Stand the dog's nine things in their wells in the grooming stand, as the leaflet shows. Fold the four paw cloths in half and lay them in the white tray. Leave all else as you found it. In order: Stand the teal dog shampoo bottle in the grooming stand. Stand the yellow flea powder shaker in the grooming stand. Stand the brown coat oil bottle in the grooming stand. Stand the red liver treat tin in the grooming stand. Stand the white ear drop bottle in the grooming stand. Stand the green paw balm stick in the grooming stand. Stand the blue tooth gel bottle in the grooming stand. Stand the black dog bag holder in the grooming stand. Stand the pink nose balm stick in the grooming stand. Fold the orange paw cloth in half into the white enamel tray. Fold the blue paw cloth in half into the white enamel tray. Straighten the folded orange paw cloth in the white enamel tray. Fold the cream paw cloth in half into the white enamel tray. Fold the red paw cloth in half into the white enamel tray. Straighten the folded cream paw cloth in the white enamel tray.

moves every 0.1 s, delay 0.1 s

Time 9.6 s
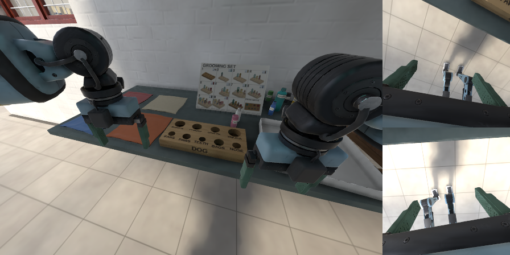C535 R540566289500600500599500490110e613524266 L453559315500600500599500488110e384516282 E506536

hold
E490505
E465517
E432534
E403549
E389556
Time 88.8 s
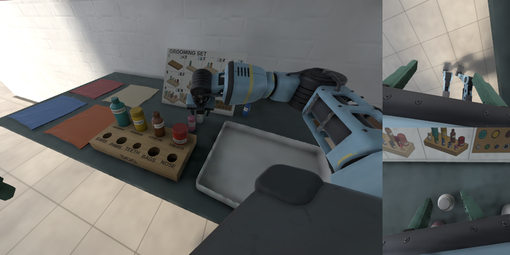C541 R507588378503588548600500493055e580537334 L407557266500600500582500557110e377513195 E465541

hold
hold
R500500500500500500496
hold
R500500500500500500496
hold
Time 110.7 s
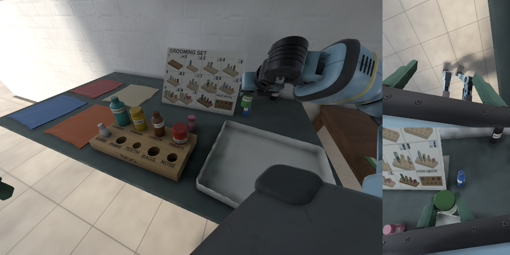C541 R547556362505570571600500493034e618537311 L407556266500600500582500557110e377513195 E465541

R455499474500494501500e473482523
R455500474500494500500
R454498475500494500500
R454499476499495500500e459478523
R454499477500494500500
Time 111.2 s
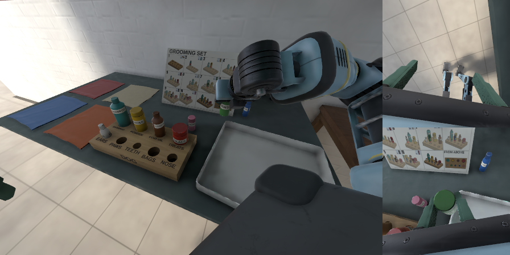C541 R522556348497571571600500504034e599527325 L407556266500600500582500557110e377513195 E465541

R454498477500494500500
R454499477500495501500
R454500476500495501500
R455501475500496500500e447486509
R456502474500496500500e447485504
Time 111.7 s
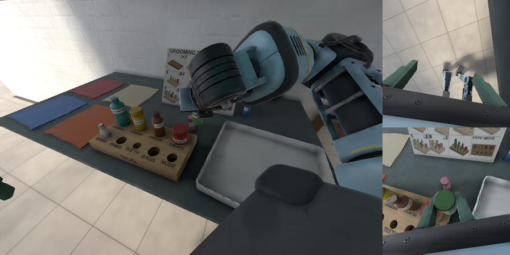C541 R497555335491570570599500513034e571518333 L407556266500600500582500557110e377513195 E465541

R456504473500496500500e448485500
R456506474500496500500e449481494
R456507477500496500500e451480489
R455509485e454491490
R453511494500498501500e457503492
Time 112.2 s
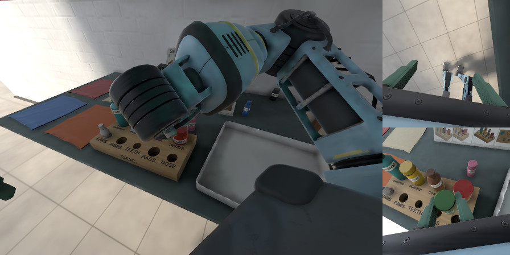C541 R473559323487570570598500519034e542510329 L407557266500600500582500557110e377513195 E465541

R453514503e462508493
R454515509500500500500
R458516511500501500500
R464516511
R473513510500501500500
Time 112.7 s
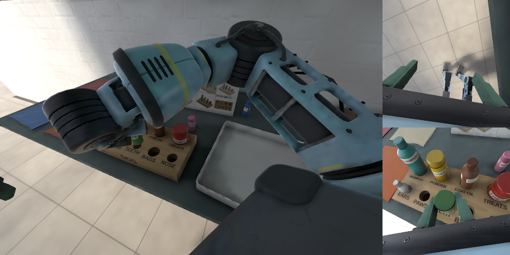C541 R449568326487571569598500518034e523516325 L407557266500600500582500557110e378513195 E465541

R481510509
R490505505
hold
hold
R495500503
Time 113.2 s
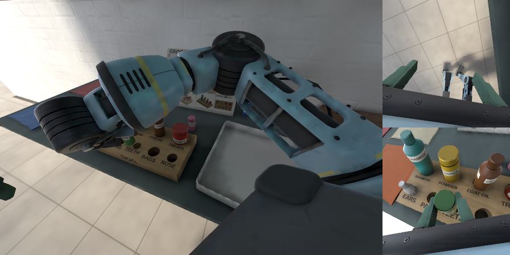C541 R443570329488571569598500518034e519518324 L407557266500600500582500557110e377513195 E465541

R489501507
R483504510
R480506511501500501500
R480508511
R482508510
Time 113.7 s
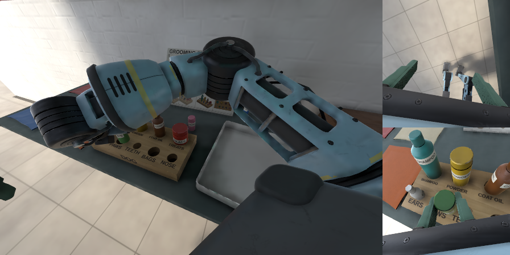C541 R435573334487570570598500517034e513521321 L407557266500600500582500557110e377513195 E465541

R487506507500500500500
R491505505
R495504502
hold
hold
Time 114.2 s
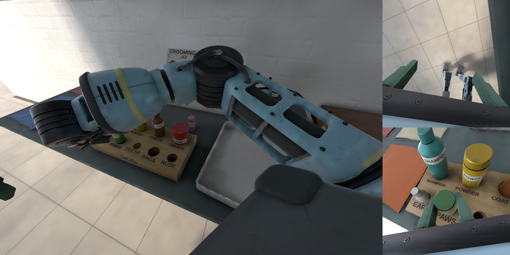C541 R430575336487570570598500517034e510524320 L407557266500600500582500557110e377513195 E465541

hold
R501500501
R501501502
R500502501
R500502500
R500502500
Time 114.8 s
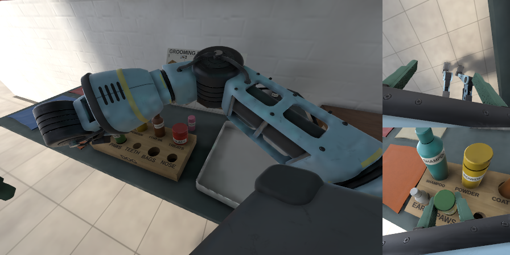C541 R430576336487570570598500517034e510524320 L407557266500600500582500557110e377513195 E465541

R500503500
R500504500
R500504500
hold
R500501500
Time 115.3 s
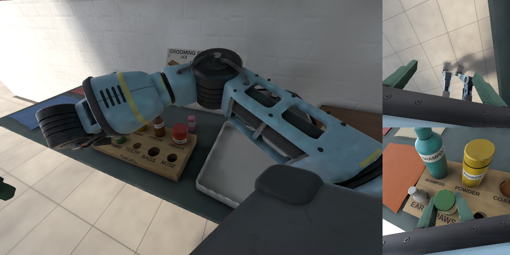C541 R430578336487570570598500517034e510525320 L407557266500600500582500557110e377513195 E465541

hold
hold
R500504500
R500508500
R500509500
R500508500
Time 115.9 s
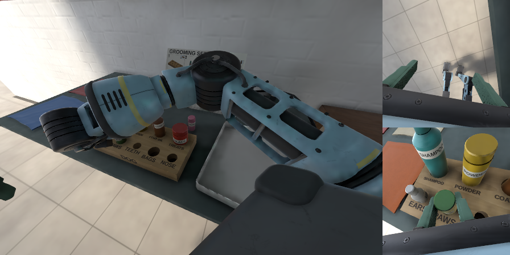C541 R430581336488570570599500517034e510526320 L407557266500600500582500557110e377513195 E465541

R500507499
R500506499
R500505500
R500503500
hold
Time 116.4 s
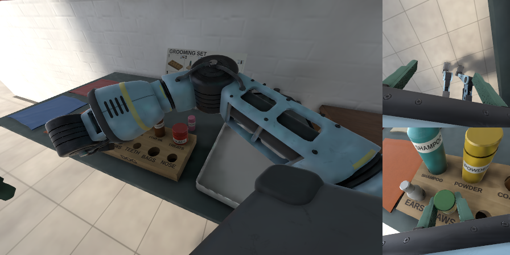C541 R430583336487570570599500517034e509528320 L407557266500600500582500557110e377513195 E465541

hold
R500501500499500500521
hold
hold
hold
hold
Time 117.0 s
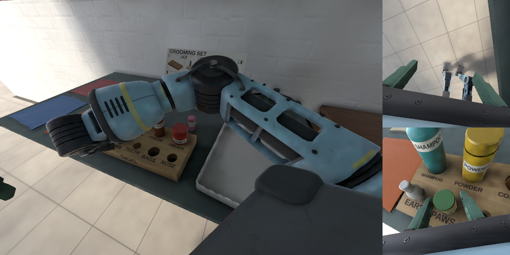C541 R430584336487571569598501517055e509528320 L407557266500600500582500557110e377513195 E465541

hold
R501492492
R503482483
R506472473
R511466468
R524467473499499499500
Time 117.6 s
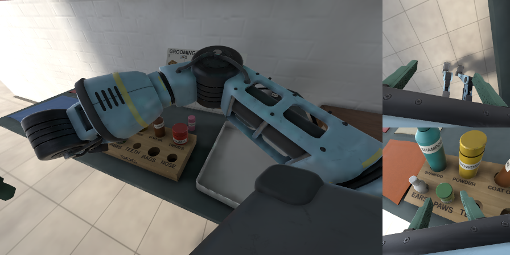C541 R433573326487571569598501518055e510521319 L407557266500600500582500557110e377513195 E465541

R537472483498499499500
R546478491497499499500
R550484494496498499500
R552488496495498499500
R553491497495498498500
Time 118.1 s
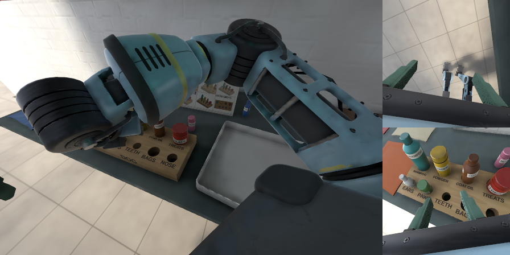C541 R457561320486575565598500521055e529513327 L407557266500600500582500557110e377513195 E465541

R553494501495499498500
R553497507495501499500
R551498516495502499500e556504509
R549499524496504499500e558504505
R546500531497505499500
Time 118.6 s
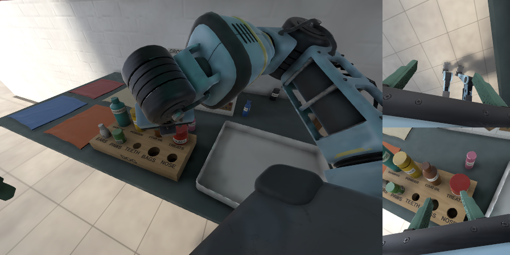C541 R485559326488580559598501520055e559514332 L407557266500600500582500557110e377513195 E465541

R543500534497505499500
R542500535497505499500
R541500536497505499500
R542500535498505499500
R543501533498505499500e543512486
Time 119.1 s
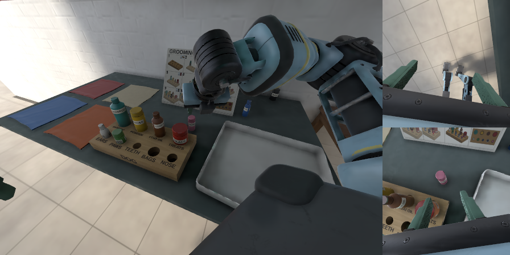C541 R508559345494583555599500511055e587522329 L407557266500600500582500557110e377513195 E465541

R544502531499505499500
R545502530499505500500
R546505529499504500500
R546507528499504500500
R546509527499504499500
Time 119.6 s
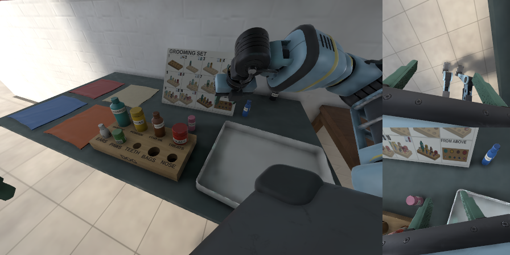C541 R533561361498585553600500503055e608532319 L407557266500600500582500557110e377513195 E465541

R545511527499504499500
R545512527500504500500
R545513526500504500500
R541513524500503500500
R536512521500503500500
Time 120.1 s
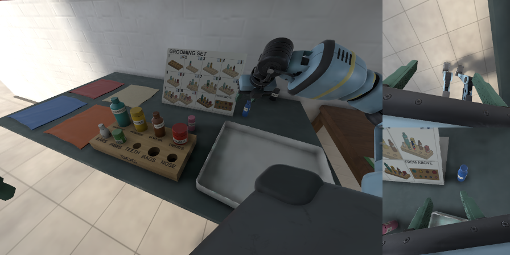C541 R557568376502585552600500496055e620539308 L407557266500600500582500557110e377513195 E465541

R528510516500503500500
R520507511
R511503506
hold
hold
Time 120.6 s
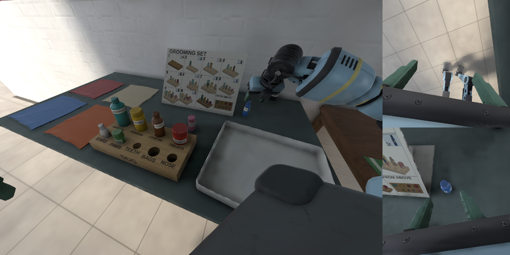C541 R566571381503585552600500493055e623541305 L407557266500600500582500557110e377513195 E465541

hold
hold
hold
R499500500
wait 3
R500505502500500500496
R501510505
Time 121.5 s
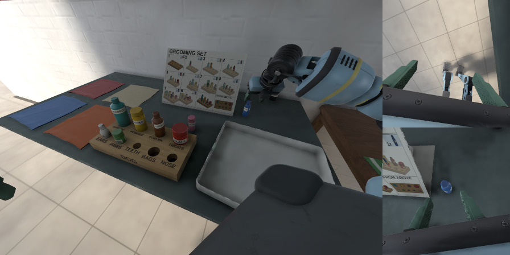C541 R566571381503585552600500493053e623541305 L407557266500600500582500557110e377513195 E465541

R501516509500501500497
R501519512
R501521513
R501521513
R501519512
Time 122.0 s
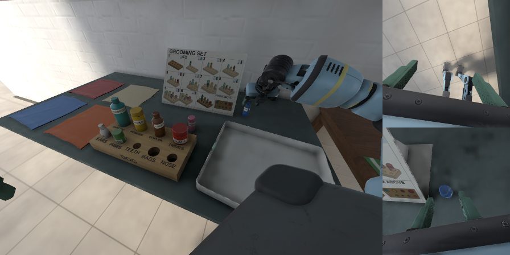C541 R567581387504585552600500492048e622541307 L407557266500600500582500557110e377513195 E465541

R501517510
R501514508
R501509506
hold
R500501500
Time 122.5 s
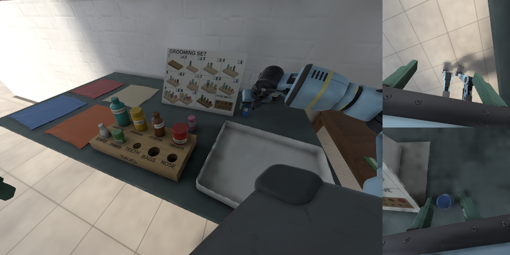C541 R567588391504585552600500492048e620541309 L407557266500600500582500557110e377513195 E465541

hold
R500500500
R500500500500500500496
hold
R500500500500500500496
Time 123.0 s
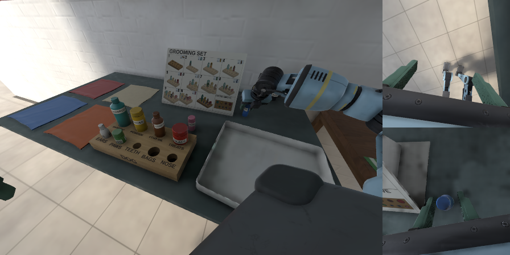C541 R567588391504585552600500492044e620541309 L407557266500600500582500557110e377513195 E465541

hold
R500500500500500500496
hold
R500500500500500500496
hold
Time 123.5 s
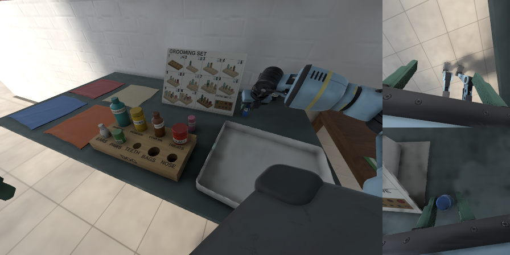C541 R567588391504585552600500492032e620541309 L407557266500600500582500557110e377513195 E465541

R500500500500500500496
hold
R500500500500500500496
hold
R500500500500500500496
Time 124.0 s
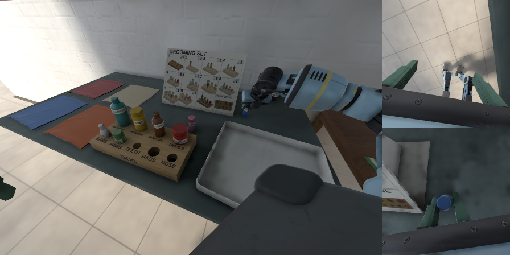C541 R567588391504585552600500492026e620541309 L407557266500600500582500557110e377513195 E465541

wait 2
R502490499
R503478496
R500466490
R495460484
R484463477500497500500
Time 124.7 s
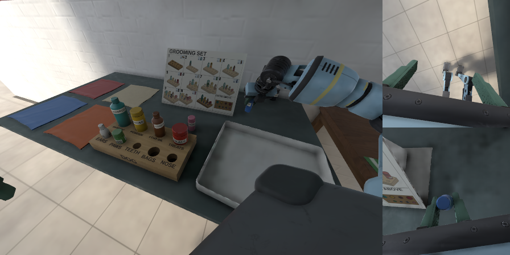C541 R567575387504585552600500493026e622541307 L407557266500600500582500557110e377513195 E465541

R473471472500495500500
R467479470499494500500
R464484470499493500500
R462487469500492500500
R461489468500492500500
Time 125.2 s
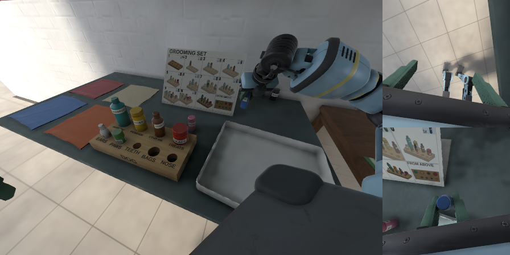C541 R550563371498585552600500505026e618538311 L407557266500600500582500557110e377513195 E465541

R460491469500492500500
R460492470499491500500e482489515
R460493470499490500500e481487515
R459494470500490501500e478488516
R458495471500490500500e473488518
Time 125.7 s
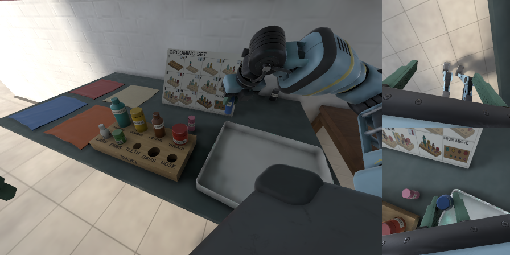C541 R528559354489585551598500522026e608533319 L407557266500600500582500557110e377513195 E465541

R458496471500490500500e470487518
R458497471500489500500e469487517
R458498471500489501500e466489516
R459500469499489501500e466488514
R460501467499488500500
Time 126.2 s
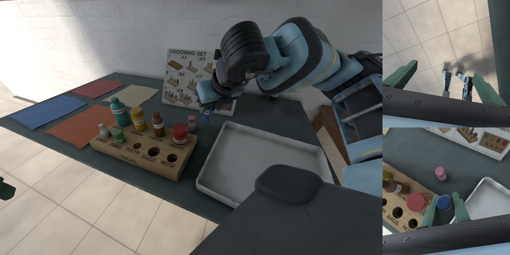C541 R505558337479585548591500541026e590526329 L407557266500600500582500557110e377513195 E465541

R461500467500488500500
R460501468500488500500
R457502473500487501500e459493508
R455504482500487501500e460494505
R455511494500489500500e464501505
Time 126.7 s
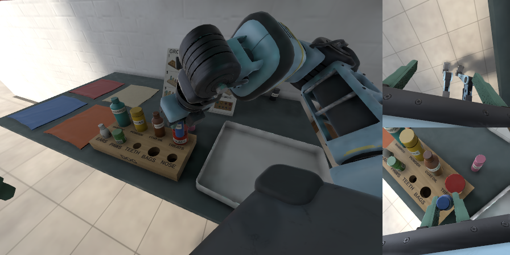C541 R482559322468585542579500561026e568521334 L407557266500600500582500557110e377513195 E465541

R456517504500491500500e466507504
R461522508500494500500
R468522508500496501500
R476519507500497501500
R483514506
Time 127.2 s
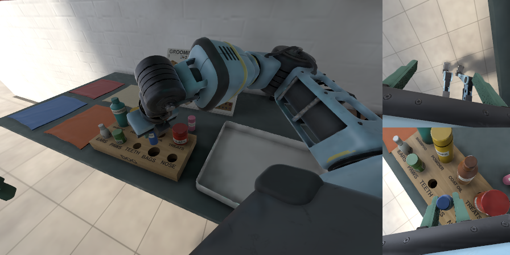C541 R462570325464585537572500569026e553527335 L407557266500600500582500557110e377513195 E465541

R492508504501499500500
R498502501
R501500500500500500500
hold
hold
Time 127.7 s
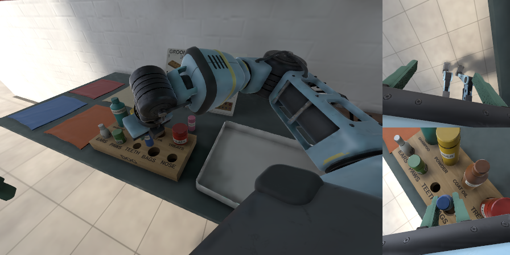C541 R460572326464585538571500570026e551528336 L407557266500600500582500557110e377513195 E465541

hold
R495500501500497500500
R489501502500495500500
R482504503500493500500
R478506504500492500500
R478507504500495500500
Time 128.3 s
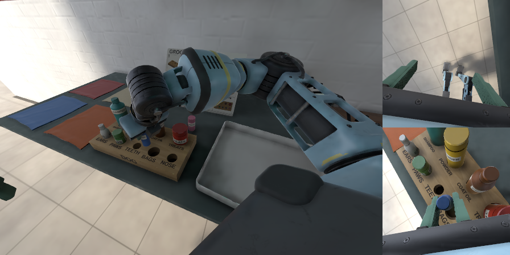C541 R454573327461585534565500576026e547529335 L407557266500600500582500557110e377513195 E465541

R481507504500498500500
R486507502
R491505502
R496503501
hold
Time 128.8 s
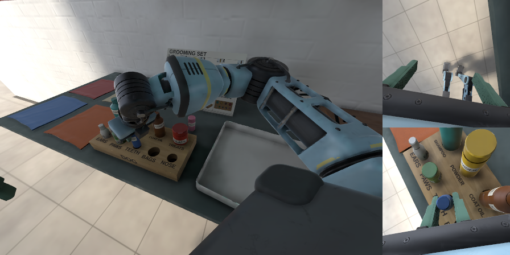C541 R446576328460585533563500578026e542531335 L407557266500600500582500557110e377513195 E465541

hold
hold
R500500500500499500500
R499501500
hold
R500502500
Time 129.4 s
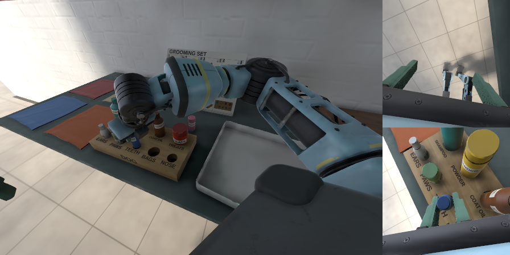C541 R446577328459585532562500578026e542532335 L407557266500600500582500557110e377513195 E465541

R500503500
R500503500
R500503500
R500504500
hold
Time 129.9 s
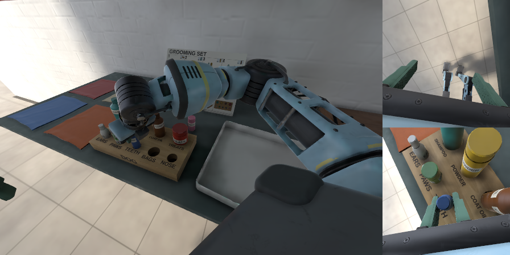C541 R446578328459585532562500578026e542532335 L407557266500600500582500557110e377513195 E465541

hold
hold
R500504500
R500508500
R500510500
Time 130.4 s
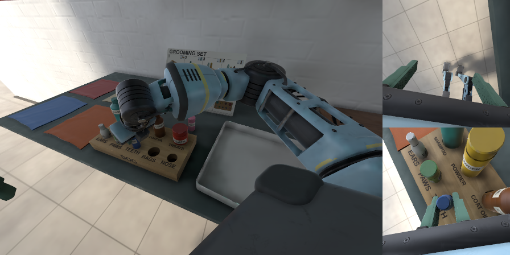C541 R446580328459585532562500578026e542534335 L407557266500600500582500557110e377513195 E465541

R501509500
R501508500
R500506500
R500504500500500500500
R500502499
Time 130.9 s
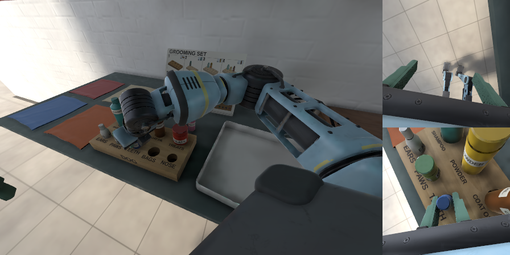C541 R446584328459585533562500578026e542536335 L407557266500600500582500557110e377513195 E465541

hold
hold
R500500500500500500536
hold
hold
hold
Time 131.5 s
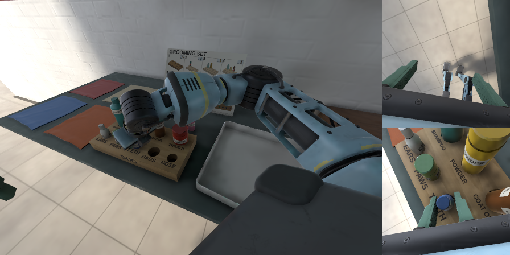C541 R446584328459585533562500578047e542536335 L407557266500600500582500557110e377513195 E465541

hold
hold
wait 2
R505491496
R510479492
R516467488
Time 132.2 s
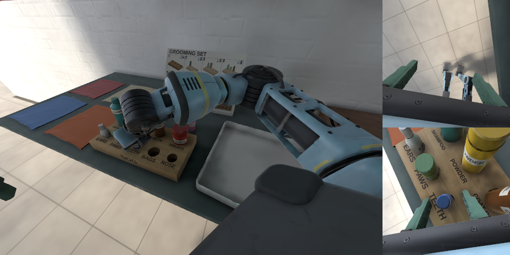C541 R448582327459585533562500578062e544533335 L407557266500600500582500557110e377513195 E465541

R522462484e515476499 Le500500499
R530462487499503500500e522477499
R537466494499506500500e528482499
R542472503500510500500e531485498
R546480510500515499500e535488498
